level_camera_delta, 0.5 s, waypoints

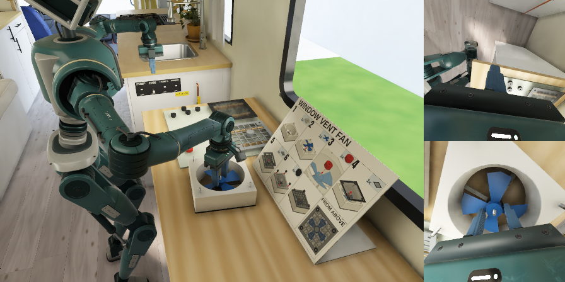R 27 635 719, 0 100 -1, -58 -1 -82, 41. L -285 509 1358, 0 100 0, 96 0 27, 0. Base. Camera 1543, 0 56 83, 100 0 0

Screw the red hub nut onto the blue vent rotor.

R500485501500500500504 B500500500
